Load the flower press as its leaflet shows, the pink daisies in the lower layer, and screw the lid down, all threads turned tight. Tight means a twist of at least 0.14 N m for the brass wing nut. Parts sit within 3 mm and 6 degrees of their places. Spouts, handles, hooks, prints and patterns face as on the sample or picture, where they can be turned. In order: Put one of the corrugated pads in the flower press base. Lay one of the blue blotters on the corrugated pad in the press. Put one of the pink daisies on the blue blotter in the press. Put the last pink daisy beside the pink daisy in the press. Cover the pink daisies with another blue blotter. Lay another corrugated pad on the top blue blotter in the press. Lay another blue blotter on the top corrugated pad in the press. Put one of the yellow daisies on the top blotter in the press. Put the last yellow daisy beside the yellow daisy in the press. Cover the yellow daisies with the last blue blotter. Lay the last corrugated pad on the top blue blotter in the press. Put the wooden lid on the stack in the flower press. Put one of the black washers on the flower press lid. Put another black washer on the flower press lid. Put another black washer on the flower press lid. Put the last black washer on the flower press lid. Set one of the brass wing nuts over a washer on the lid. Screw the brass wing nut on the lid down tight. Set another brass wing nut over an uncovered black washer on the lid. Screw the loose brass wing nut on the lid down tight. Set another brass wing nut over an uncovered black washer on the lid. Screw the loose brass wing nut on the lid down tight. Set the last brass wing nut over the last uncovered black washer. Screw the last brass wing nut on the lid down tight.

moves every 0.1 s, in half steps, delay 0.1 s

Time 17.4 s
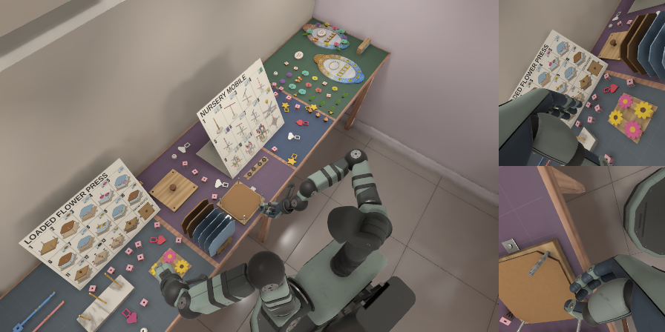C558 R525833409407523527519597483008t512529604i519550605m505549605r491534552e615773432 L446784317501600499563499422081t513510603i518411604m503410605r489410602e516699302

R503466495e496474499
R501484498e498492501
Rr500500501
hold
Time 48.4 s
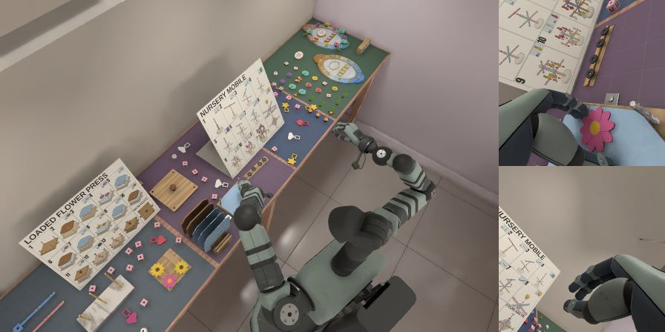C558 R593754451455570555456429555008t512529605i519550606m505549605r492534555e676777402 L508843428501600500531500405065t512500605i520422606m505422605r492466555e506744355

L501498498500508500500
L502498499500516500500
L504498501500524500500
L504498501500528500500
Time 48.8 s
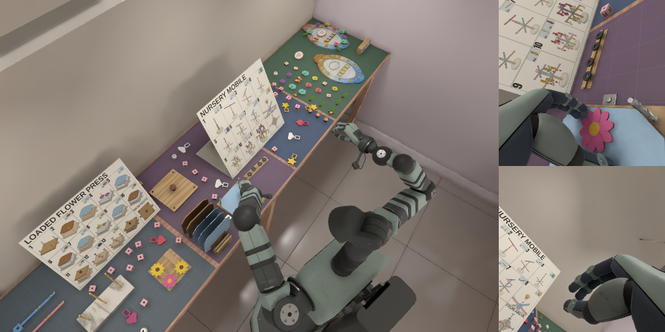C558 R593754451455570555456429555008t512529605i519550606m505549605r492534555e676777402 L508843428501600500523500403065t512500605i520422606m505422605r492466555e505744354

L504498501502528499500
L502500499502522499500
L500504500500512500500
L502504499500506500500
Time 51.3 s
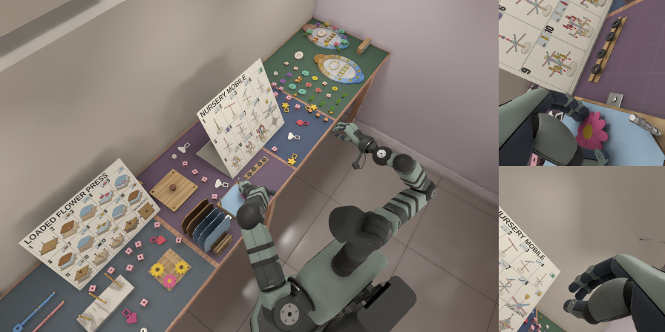C558 R593754451455570555456429555008t512529605i519550606m505549605r492534555e676777402 L508843428500600500544500410050t512492605i520429606m505428605r492466553e508745356

L496500495500470500500e507522510
L499500496500476500500
L499500496500484500500e500518506
hold
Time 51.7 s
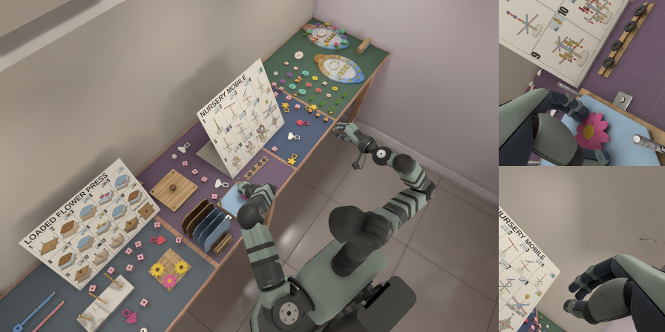C558 R593754451455570555456429555008t512529605i519550606m505549605r492534555e676777402 L507844427501600500563500422051t513492605i520429606m505428605r492466554e509749357

hold
hold
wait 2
Lt500501500i500499500m500499500
Lt500504500i500496500m500497500r500500501
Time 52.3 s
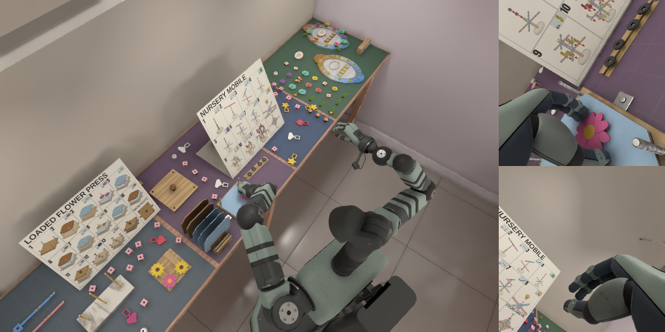C558 R593754451455570555456429555008t512529605i519550606m505549605r492534555e676776402 L507844427501600500565500424051t513492605i520429606m505428605r492466554e509750358

Lt500506499i500495499m500495500
Li500495499
Lt500504500
Lt500502500i500499500m500497500
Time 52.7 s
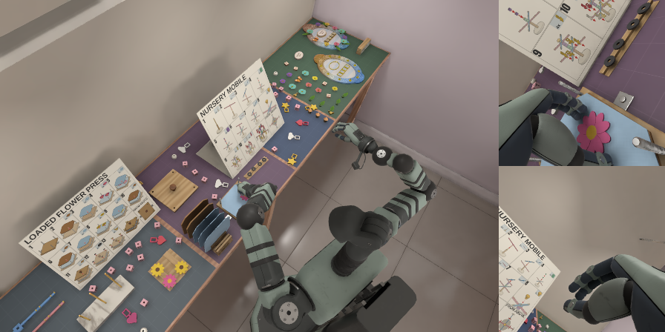C558 R593754451455570555456429555008t512529605i519550606m505549605r492534555e676776402 L507844427501600500565500424060t513497604i520424605m505425605r492466555e509750358

hold
hold
L499494498m500498501
L499486498
L499476498m500500501
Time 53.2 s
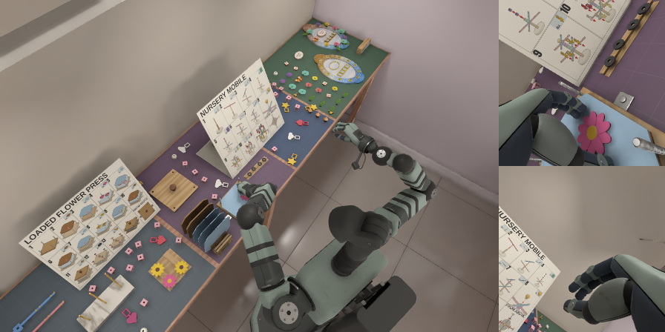C558 R593754451455570555456429555008t512529605i519550606m505549605r492534555e676776402 L507843427501600500565500424064t513499604i520423605m505422605r492466555e509750358

L501470496m500501500
L501474496
L499482498m500501499
L499490498
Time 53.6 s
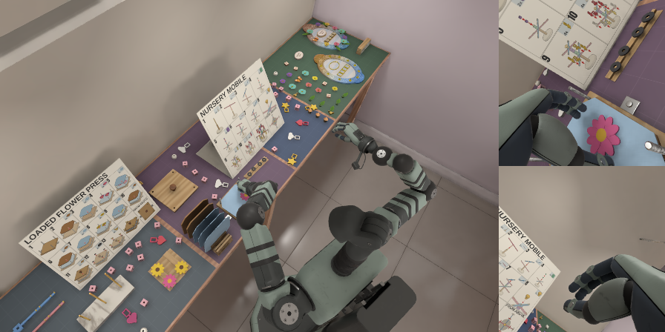C558 R593754451455570555456429555008t512529605i519550606m505549605r492534555e676776402 L507838427501600500565500424063t513499604i520423605m505422606r492466555e509746356

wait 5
L501498498
hold
hold
hold
L487484485499504498500t500495500i500505500m500504500
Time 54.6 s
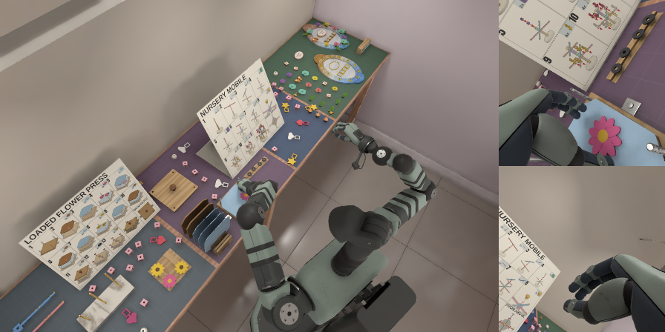C558 R593754451455570555456429555008t512529605i519550606m505549605r492534555e676776402 L507837427501600500565500424063t513499604i520423605m505423605r492466555e509745356

L471468473497512497500t500493500i500506500m500505500
L453448459494518493500i500506500m500505500
L441438448491524492500t500498500i500502500m500501500
L436432444493528490500t500492500i499504500m500504500r500500499
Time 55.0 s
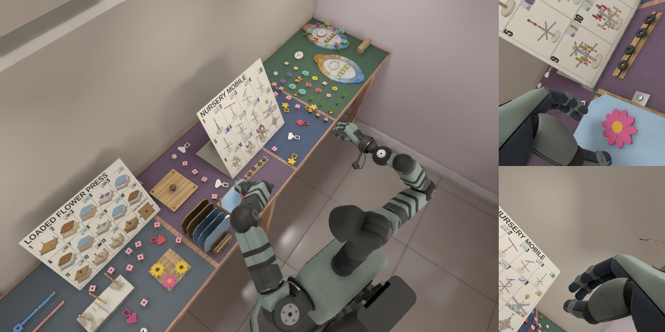C558 R593754451455570555456429555008t512529605i519550606m505549605r492534555e676776402 L502831423503600497558496419052t513493604i520429605m505427605r492466555e502739350

L435432442495528489500t500499500i500501500m500501500r500500501
L435436440497528488500t500496500i500502500m500502500r500500501
L434440438499528488500t500502500i500499500
L431446435503530489500e443492402
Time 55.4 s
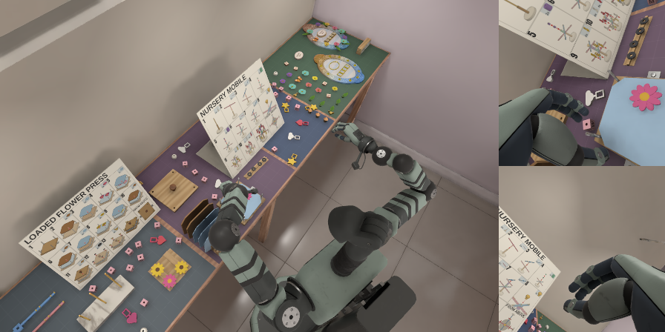C558 R593754451455570555456429555008t512529605i519550606m505549605r492534555e676777402 L488817411510599493540489409047t513489604i520431605m505429605r492466556e488729332

L428450431505530488500e446502401
L427458427507530490500
L426464426510530491500
L428474423510532493500
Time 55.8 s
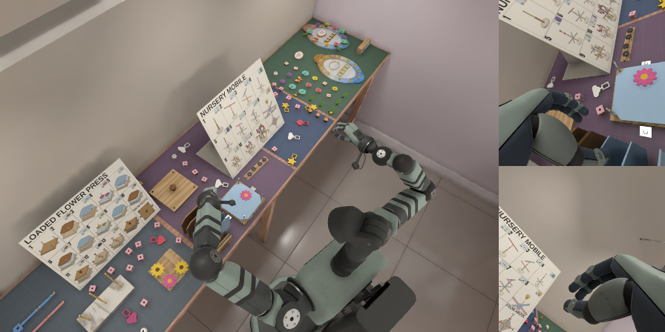C558 R593754451455570555456429555008t512529605i519550606m505549605r492534555e676777402 L473807397516598493519490402048t513491604i520430605m505430605r492466556e477728311

L429484421510532493500
L428496417511530495500
L432510416512528499500
L438524416511528501500
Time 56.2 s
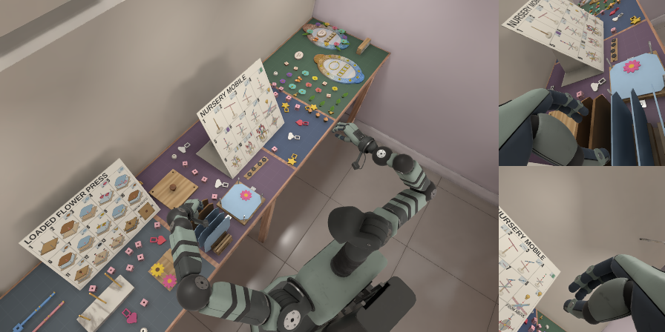C558 R593754451455570555456429555008t512529605i519550606m505549605r492534555e676777402 L458804380520598497496498400048t513491604i520430605m505430605r492466556e471732294

L445534416509528504500
L451544416508528506500
L456552419506528507500
L461562422505526509500
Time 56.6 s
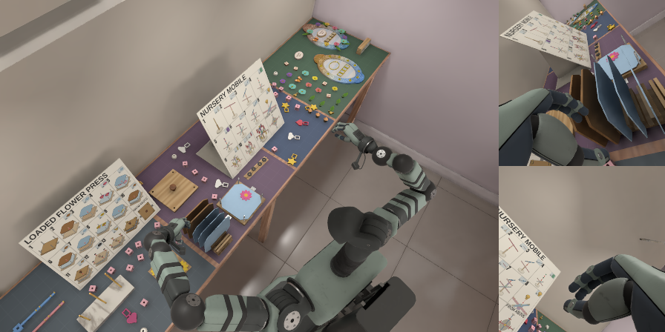C558 R592754451455570555456429555008t512529605i519550606m505549605r492534555e676777402 L446811362518598501475505403048t513491604i520430605m505430605r492466556e468738284

L468566424503526512500
L472572425501524512500
L475574428501524512500
L478576429499524513500
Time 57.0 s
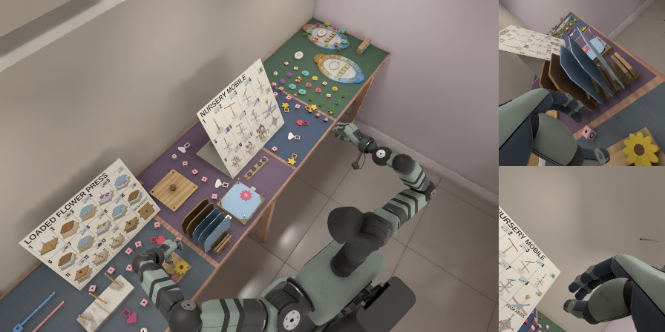C558 R592754451455570555456429555008t512529605i519550606m505549605r492534555e676777402 L438825346511599501457505410048t513491604i520430605m505430605r492466556e466743281

L481572435500522515500
L487556449499518511500
L492538467500512506500
L496518485
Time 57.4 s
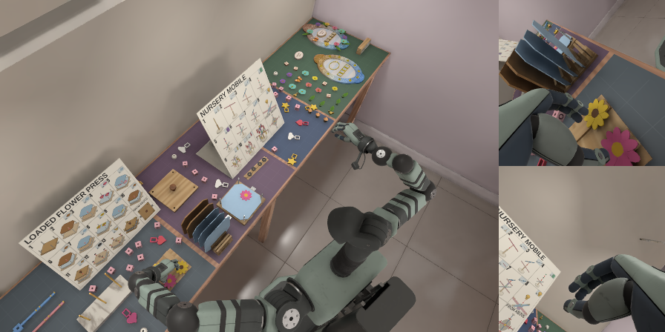C558 R592754451455570555456429555008t512529605i519550606m505549605r492534555e676777402 L434840333502600500443501418048t513491604i520430605m505430605r492466556e464748281

L500506494
L502498499501500502500
hold
hold
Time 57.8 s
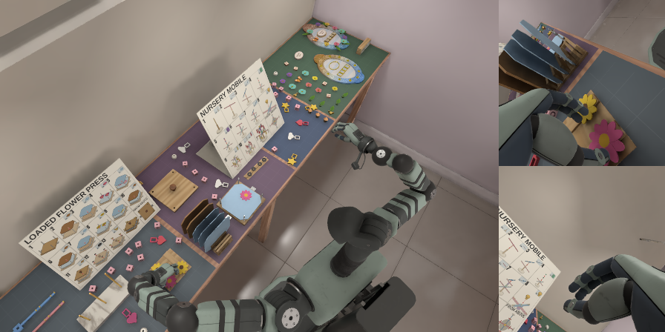C558 R592754451455570555456429555008t512529605i519550606m505549605r492534555e676777402 L433842331501600500441500419048t513491604i520430605m505430605r492466556e463750282

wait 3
L502498501
hold
L502498499
hold
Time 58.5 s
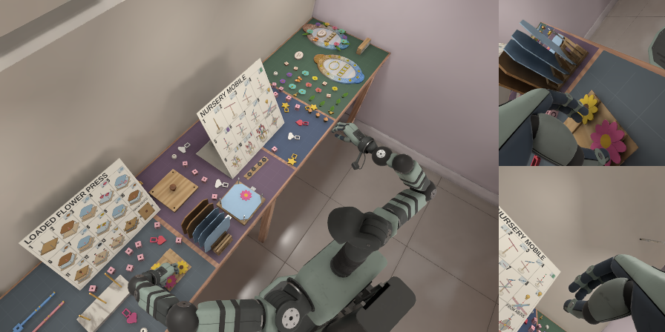C558 R592754451455570555456429555008t512529605i519550606m505549605r492534555e676777402 L433842331500600500441500419048t513491604i520430605m505430605r492466556e463750282

hold
L499510496
L498520494
L498526494
L499524496498500501500
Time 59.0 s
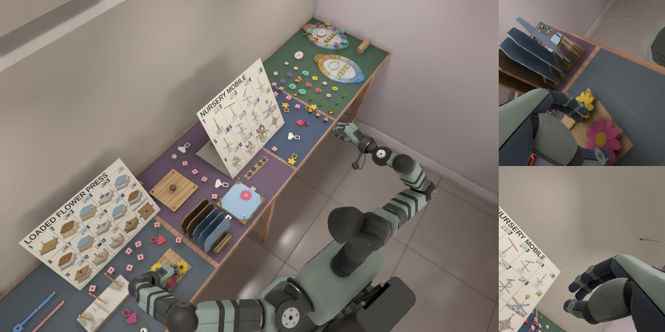C558 R592754451455570555456429555008t512529605i519550606m505549605r492534555e676777402 L433845330501600500441500419048t513491604i520430605m505430605r492466556e463751282

L499518498
L500512500
hold
hold
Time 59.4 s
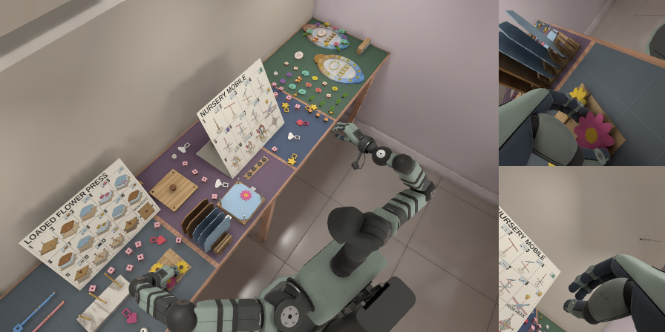C558 R592754451455570555456429555008t512529605i519550606m505549605r492534555e676777402 L433849330500600499441499419048t513491604i520430605m505430605r492466556e462754284

hold
hold
hold
Lt500498500i500502500m500501500
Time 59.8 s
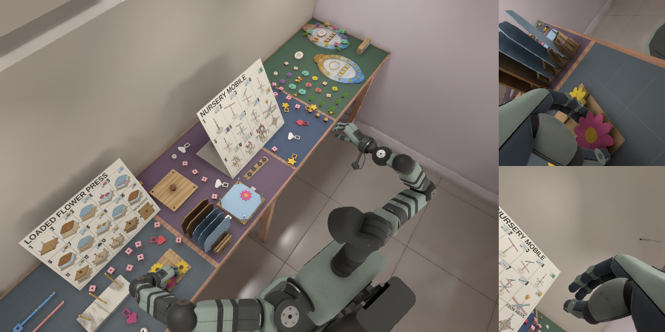C558 R592754451455570555456429555008t512529605i519550606m505549605r492534555e676777402 L433849330500600499441499419048t513491604i520430605m505430605r492466556e462754284

Lt500495500i500505500m500505500
L501500496t500495500
L498500494t500495500i500505500m500505500
L498498494t500495500i500505500m500505500
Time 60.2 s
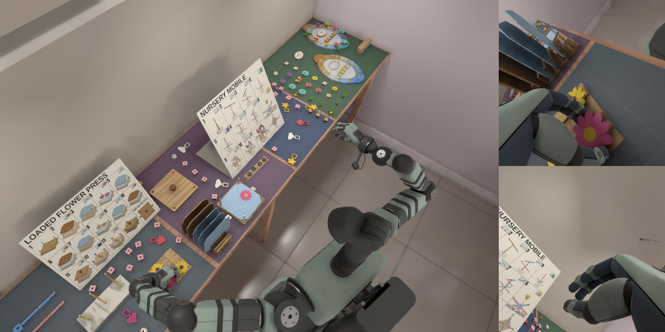C558 R592754451455570555456429555008t512529605i519550606m505549605r492534555e676777402 L432849330500600499441499419041t512488604i520435605m505434605r492466556e462754284

L499498496
L498496494t500496500i500504500m500504500
L498494494t500496500i500504500m500504500
L498492494t500496500i500504500m500504500
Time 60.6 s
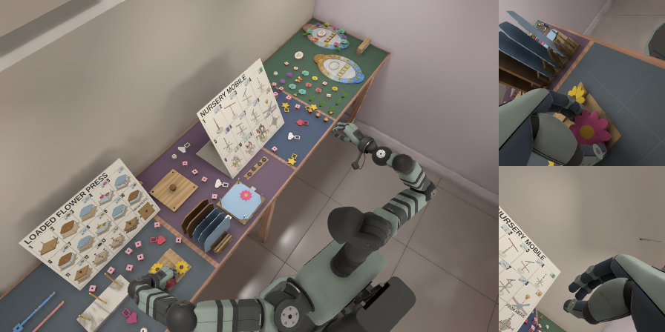C558 R592754451455570555456429555008t512529605i519550606m505549605r492534555e676777402 L432848329500600499441499419032t513484604i520440605m505440605r492466556e462754283

L498492494t500496500i500504500m500504500
L498492494t500496500i500504500m500504500
L496494495t500496500i500504500m500504500
L496498495t500496500i500504500m500504500
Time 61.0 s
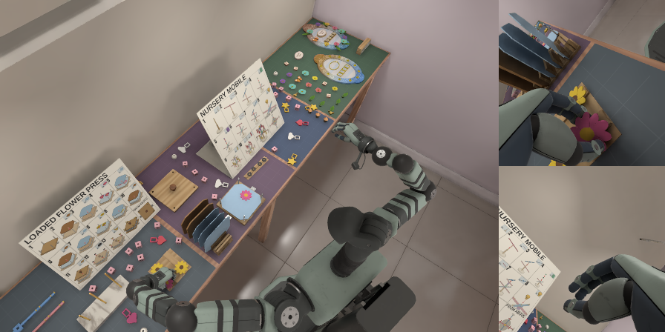C558 R592754451455570555456429555008t512529605i519550606m505549605r492534555e676777402 L431847328500600499441499419022t513479604i520445605m505445605r492466556e462753283

L498500494t500496500i500504500m500504500
L498498494t500496500i500505500m500504500
L498498492t500496500i500505500m500505500
L498498492t500495500i500505500m500505500
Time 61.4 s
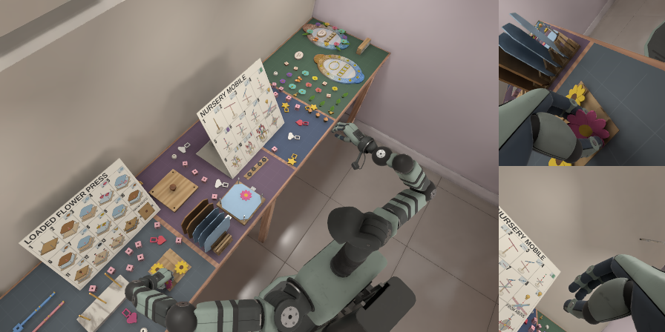C558 R592754451455570555456429555008t512529605i519550606m505549605r492534555e676777402 L430847327500600499441499419012t513475604i520450605m505449605r492466556e462754282

L498498494t500495500i500505500m500505500
L498498494t500495500i500505500m500505500
Li500505500m500505500
Lt500496499i499502499m500501499r500500499
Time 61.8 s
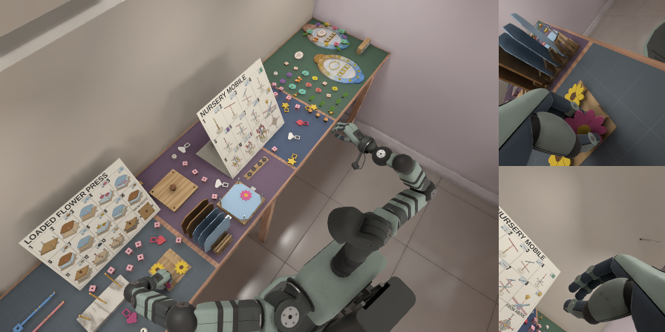C558 R592754451455570555456429555008t512529605i519550606m505549605r492534555e676777402 L429847326500600499441499419003t513471605i520455606m505455606r492466556e462754282

L499498498t500494497i499502498r500500497
hold
L502498499t501492498i500504499m500505499r500500497
L502496499r500500498
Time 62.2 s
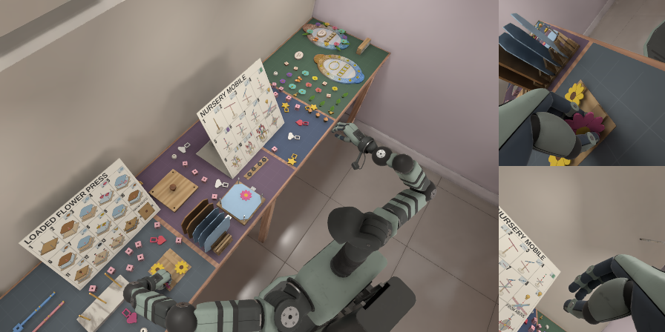C558 R592754451455570555456429555008t512529605i519550606m505549605r492534555e676777402 L429847326500600499441499419001t513469604i520456605m505455605r492466553e462754282

L502492499
L502484499r500499498
L502476499
L502476499
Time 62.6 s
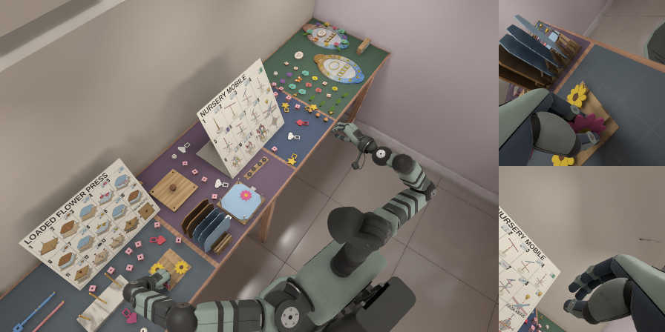C558 R592754451455570555456429555008t512529605i519550606m505549605r492534555e676777402 L429845326500600499441499419000t513470605i521457606m505457606r492465551e463753282

L501482498
hold
L502496499
hold
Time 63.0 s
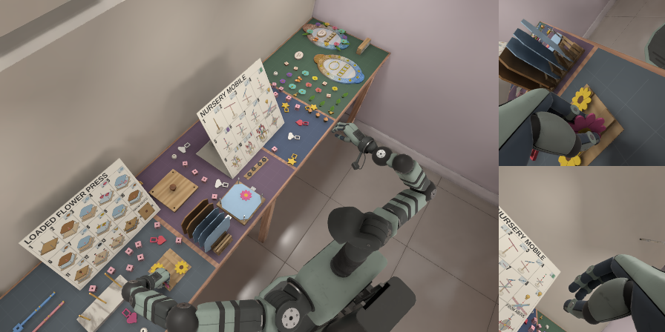C558 R592754451455570555456429555008t512529605i519550606m505549605r492534555e676777402 L429842326501600499441499419000t513470605i521457606m505457606r492465550e463751281

hold
L506484507499498498500e503494495
L511468518497496497500e504484499
L520452542492492494500e506474513
L532444568487488491500e508466529
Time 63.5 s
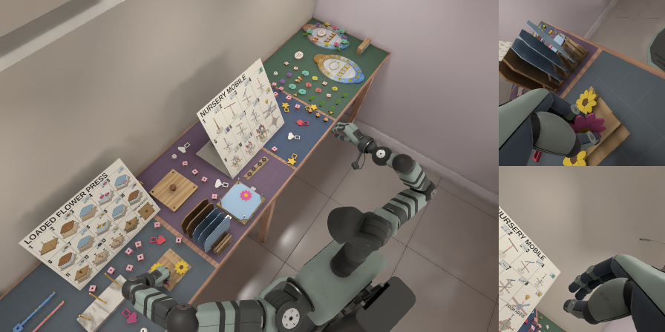C558 R592754451455570555456429555008t512529605i519550606m505549605r492534555e676777402 L430839328502600498442499419000t513470605i521457606m505457606r492465550e464749280

L539436578487484491500
L543434577487482491500
L544434575487482491500
L546434572489482491500
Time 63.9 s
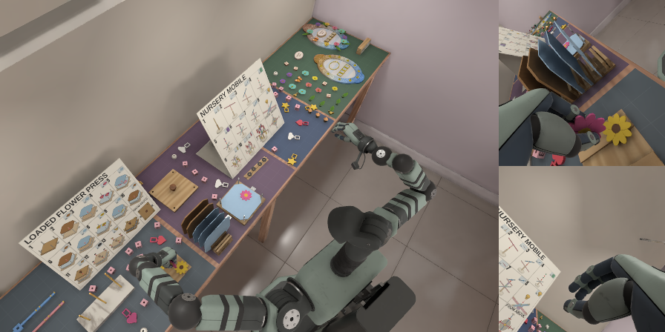C558 R592754451455570555456429555008t512529605i519550606m505549605r492534555e676777402 L436828341508599491449496414000t513470605i521457606m505457606r492465550e466741286

L548438572492482494500
L551440575493482496500
L555448574493482498500
L557454575496480499500t502492498r500500499
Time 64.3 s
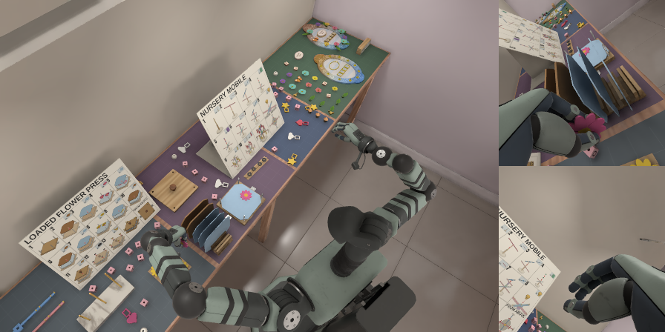C558 R592754451455570555456429555008t512529605i519550606m505549605r492534555e676777402 L448813359515597484463490408000t513470605i521457606m505457606r492465550e469734292

L560462578498478499500
L564472577500478500500
L568484578501476504500
L572494575502476506500
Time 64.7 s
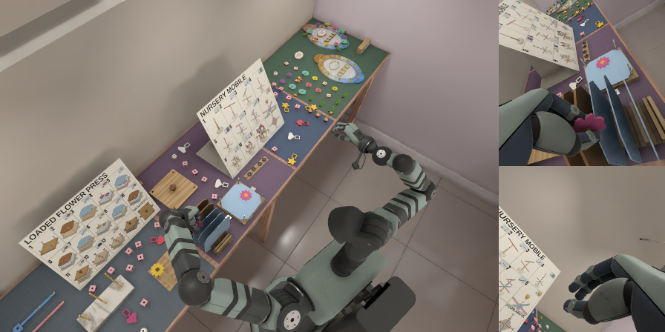C558 R593754451455570555456429555008t512529605i519550606m505549605r492534555e676777402 L460805376518597484477488403000t514469605i520458606m505457606r492465549e472730299

L575508572504476507500e512496542
L578522567507474508500e511500547
L575538557505474511500e516502554
L573552552505474511500
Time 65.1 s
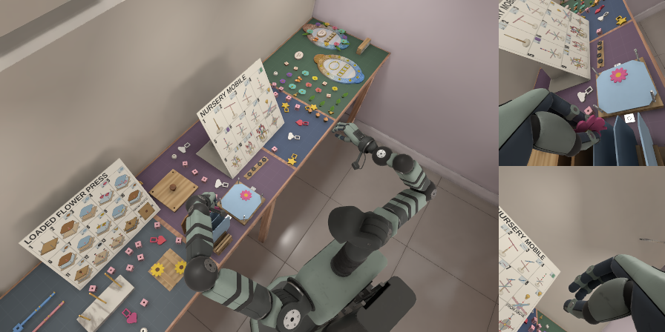C558 R593754451455570555456429555008t512529605i519550606m505549605r492534555e676777402 L476806392516598489496489401000t514469605i520458606m505457606r492465549e475728308

L568566541508472512500
L561576532508472512500
L552584522508474512500
L544586516508476512500
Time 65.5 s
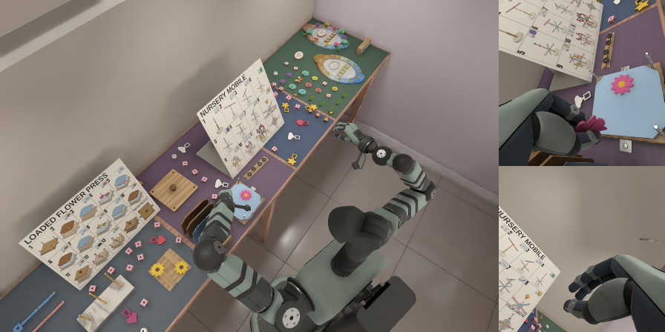C558 R593754451455570555456429555008t512529605i519550606m505549605r492534555e676777402 L491820402508600495516494402000t514469605i521457606m506457606r492465549e480730322

L532568510507480510500
L520544505505486509500
L508522500
hold
